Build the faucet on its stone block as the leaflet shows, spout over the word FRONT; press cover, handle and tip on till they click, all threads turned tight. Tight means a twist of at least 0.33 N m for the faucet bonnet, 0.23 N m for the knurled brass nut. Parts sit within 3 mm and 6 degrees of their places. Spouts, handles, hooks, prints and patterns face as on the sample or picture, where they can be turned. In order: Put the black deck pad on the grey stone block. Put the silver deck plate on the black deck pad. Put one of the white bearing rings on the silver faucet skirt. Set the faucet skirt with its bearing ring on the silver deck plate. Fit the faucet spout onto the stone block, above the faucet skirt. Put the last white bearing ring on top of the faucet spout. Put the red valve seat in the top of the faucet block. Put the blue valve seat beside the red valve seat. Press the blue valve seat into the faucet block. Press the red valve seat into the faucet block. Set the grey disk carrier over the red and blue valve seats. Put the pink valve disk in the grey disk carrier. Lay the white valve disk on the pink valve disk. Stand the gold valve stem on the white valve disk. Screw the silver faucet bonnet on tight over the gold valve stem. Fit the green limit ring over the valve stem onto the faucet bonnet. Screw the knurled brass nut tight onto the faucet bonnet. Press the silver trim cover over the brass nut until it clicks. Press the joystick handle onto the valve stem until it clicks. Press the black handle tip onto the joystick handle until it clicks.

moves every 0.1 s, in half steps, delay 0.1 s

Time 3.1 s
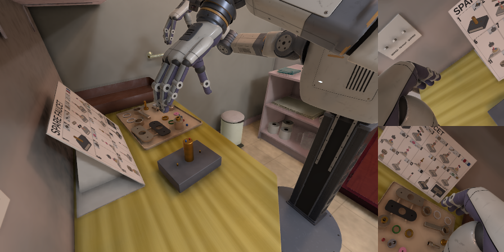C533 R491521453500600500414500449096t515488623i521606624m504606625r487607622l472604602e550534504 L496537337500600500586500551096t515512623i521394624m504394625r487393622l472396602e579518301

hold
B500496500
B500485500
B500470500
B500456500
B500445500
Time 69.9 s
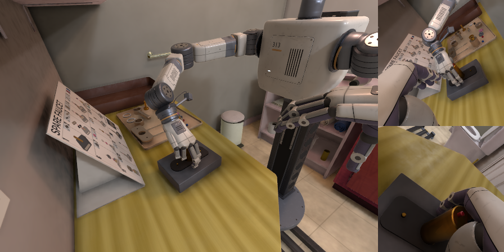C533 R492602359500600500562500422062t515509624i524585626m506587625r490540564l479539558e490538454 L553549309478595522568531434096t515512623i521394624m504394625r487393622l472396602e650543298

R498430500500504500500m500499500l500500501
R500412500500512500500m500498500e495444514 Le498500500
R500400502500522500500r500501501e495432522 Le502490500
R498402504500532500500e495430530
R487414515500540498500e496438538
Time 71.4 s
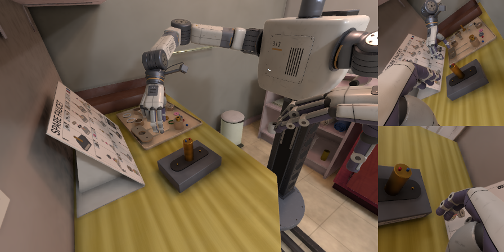C533 R467583385500600500485500401061t515509624i524585626m506585625r490540566l478539559e489516486 L553549309477595522568531434096t515512623i521394624m504394625r487393622l472396602e650542298

R440538561500542500500
R440540561500542502500
R441540563500542502500
R439538563500542500500e505500524
R438538561500542500500e505504524
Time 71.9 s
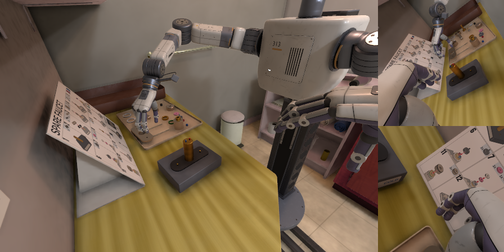C533 R453592400500600499453500412061t515509624i524585626m506585625r490540566l478539559e490517495 L553549309477595522568531434096t515512623i521394624m504394625r487393622l472396602e650542298

R438538561502542500500e503520524
R440542561502542500500e501530522
R448542554500536500500
R460542542500530502500
R477534523500518502500
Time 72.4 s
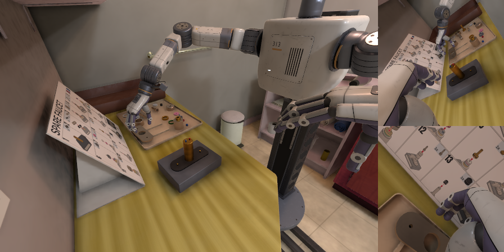C533 R441601412500600500429500429061t515509624i524585626m506585625r490540566l478539559e491521499 L553549309477595522568531434096t515512623i521394624m504394625r487393622l472396602e650542298

R490520510
R496506502500502500500
hold
R500500500
R500502500
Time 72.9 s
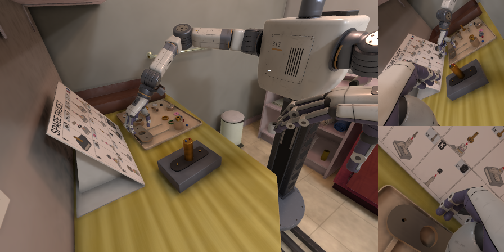C533 R438604414500600500425500434061t515509624i524585626m506585625r490540566l478539559e491523499 L553549309477595522568531434096t515512623i521394624m504394625r487393622l472396602e650542298

R500512498500504500500
R498522498502506500500
R498524498
R498520500
hold
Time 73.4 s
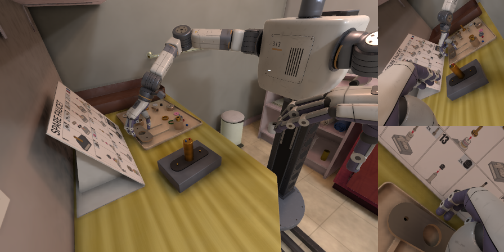C533 R438608414500600501423500436061t515509624i524585626m506585625r490540566l478539559e490525497 L553549309478595522568531434096t515512623i521394624m504394625r487393622l472396602e650542298

hold
R500500500
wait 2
R504502504t500503500i500499500m500498500
R508502508498500502500t500509500i500496500m500495500r500500498l501500499
R510502510t500504500i500499500m500498500r500500499l501500500
R510502510t500499500r500500501
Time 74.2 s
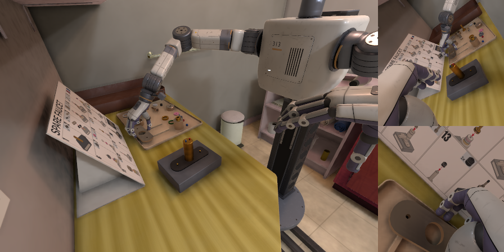C533 R439609415500600500423500436056t515512625i524583626m506583625r490540566l479539559e490526498 L553549309478595522568531434096t515512623i521394624m504394625r487393622l472396602e650542298

R508506508m500501500r500500501
R506510506
Ri500499500
Rm500499500
hold
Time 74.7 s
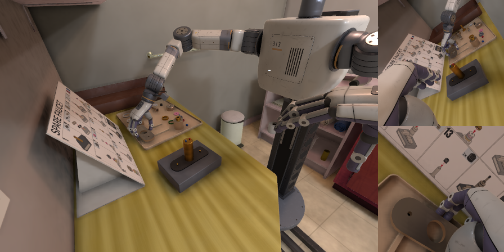C533 R440610416499600500423499436058t515511625i524584626m506584625r490540566l479539559e491526500 L553549309477595522568531434096t515512623i521394624m504394625r487393622l472396602e650542298

hold
hold
Rt500510500i500490500m500490500
Rt500505500i500498500m500497500
Rt501511499i500496500m500496499r500500497l500500498
Rt501519497i499494499m500494498
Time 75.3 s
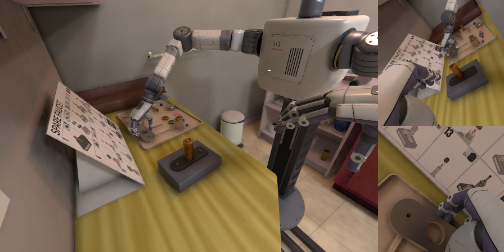C533 R440610416499600500423499436051t515514625i524580626m506579626r490540566l479539559e491526500 L553549309478595522568531434096t515512623i521394624m504394625r487393622l472396602e650542298

Rt501520496i499491498m500491497r500500497l501500497
Rt501522496i499487498m499487497r500500497
Rr500500497l501500498
Rr500500497l500500498
Rr500500497l500500498
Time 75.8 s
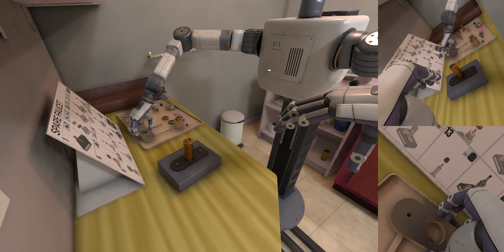C533 R440610416499600500423499436049t515516625i524579625m506579625r490540561l479539555e491526500 L553549309478595522568531434096t515512623i521394624m504394625r487393622l472396602e650542298

R500496500
R504478498500502500500r500501497l500501498e502482502
R508458492500508500500
R523448475500522500500
R540450458500534500500i499489499m500489498r499501499l500501499
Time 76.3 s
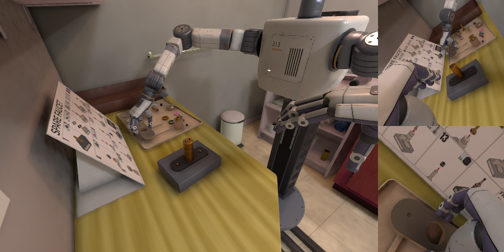C533 R441606415499600500421499438049t515515625i524579625m506579625r490541557l479540552e491524500 L553549309478595522568531434096t515512623i521394624m504394625r487393622l472396602e650542298

R552456448500542500500
R554462446500544500500
R554466446500544500500r500502499l500501499e489480432
R554466444500544500500e491476424
R554466444500544500500e495474416
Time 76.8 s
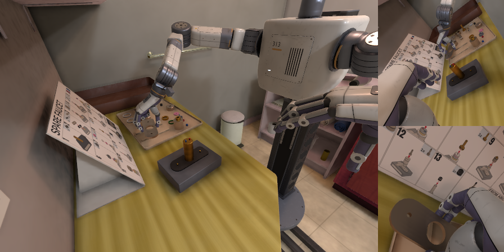C533 R453596403499600500405499469049t515516625i523579626m506579625r490543556l478542551e489520491 L553549309478595522568531434096t515512623i521394624m504394625r487393622l472396602e650542298

R556468444500546500500
R556468444500546500500
R556468446500544500500
R554466446500544500500
R556466446502544500500e516486405
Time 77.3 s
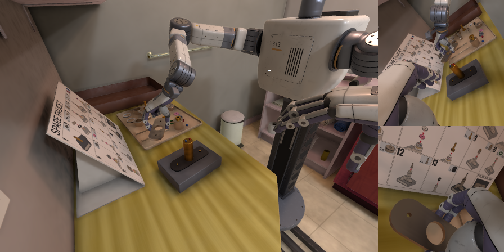C533 R467588389499600500400499509049t515516625i523579626m506579625r490543556l478542551e489515467 L553549309478595522568531434096t515512623i521394624m504394625r487393622l472396602e650542298

R556466444502546500500e522486401
R556468444500544500500e526490405
R554468444500544500500e530494407
R554468446500544498500e532500413
R554466446500544498500e538500410
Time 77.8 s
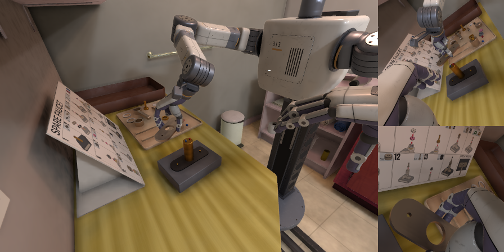C533 R479581377499600501409499541049t515516625i523579626m506579625r490543556l478542551e494513448 L553549309478595522568531434096t515512623i521394624m504394625r487393622l472396602e650542298

R556468446500544500500e544498412
R556472444500544500500e551494416
R554480446500542500500e549510420
R542504456500538500500e537536436
R527530473500530500500e522554457
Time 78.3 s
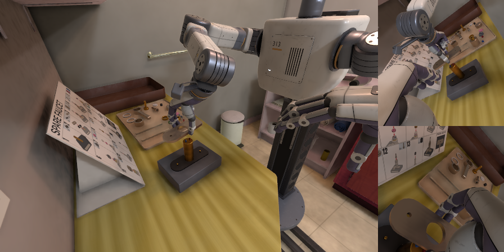C533 R493575363500600501432499573049t515516625i523579626m506579625r490543556l478542551e506515425 L553549309478595522568531434096t515512623i521394624m504394625r487393622l472396602e650542298

R510540490e507552478
R502534498e502530490
R500520500
hold
hold
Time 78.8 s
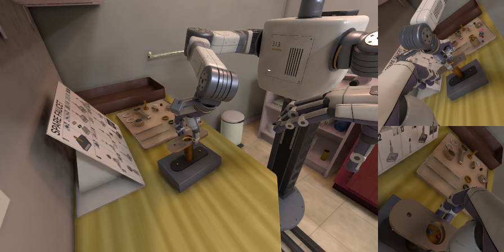C533 R494582362500600501437499578049t515516625i523579626m506579625r490543556l478542551e507522422 L553549309478595522568531434096t515512623i521394624m504394625r487393622l472396602e650542298

hold
hold
R500498502500502500500
R500498504498502500500
hold
R500502502
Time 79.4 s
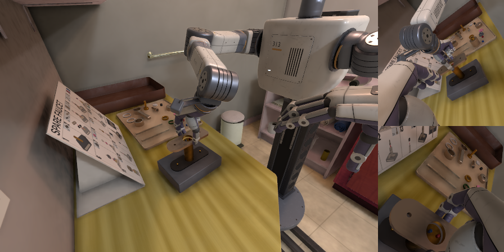C533 R495582362500600500438500578049t515516625i523579626m506579625r490543556l478542551e507522423 L553549309477595522568531434096t515512623i521394624m504394625r487393622l472396602e650542298

R500504500
R500508500
R500508500
R502508500
hold
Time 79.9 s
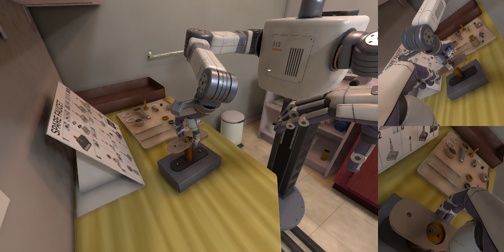C533 R495584362500600500438500578049t515516625i523579626m506579625r490543556l478542551e507523423 L553549309478595522568531434096t515512623i521394624m504394625r487393622l472396602e650542298

R500502500
hold
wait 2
R502522500
R502544500e498536500
R502564500e498554496
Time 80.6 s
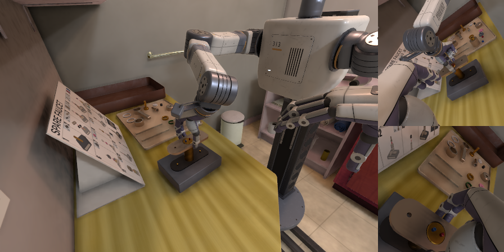C533 R495588362500600500437500578049t515516625i523579626m506579625r490543556l478542551e507526422 L553549309477595522568531434096t515512623i521394624m504394625r487393622l472396602e650542298

R500564500e500552500
R500554500e502544498
R502538500e502530500
R502520500e502518498
Rt500522495
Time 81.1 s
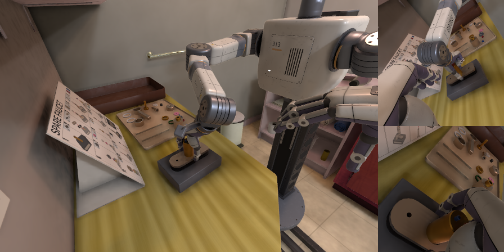C533 R495599362500600500438500578049t515516625i523579626m506579625r490543556l478542551e507535422 L553549309478595522568531434096t515512623i521394624m504394625r487393622l472396602e650542298

hold
hold
hold
R500500500
R498504500502500498500
R498506500
